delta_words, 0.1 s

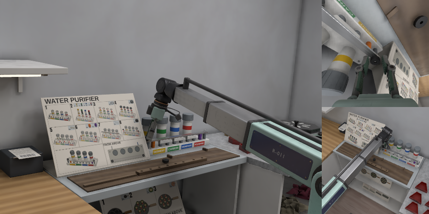R -25 407 1588, -27 96 -1, 4 0 -100, 35. Base. Camera 495, 1 17 99, 100 -6 0

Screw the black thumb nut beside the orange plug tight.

R left 1 away 3 ccw 21 open 7 B500500500
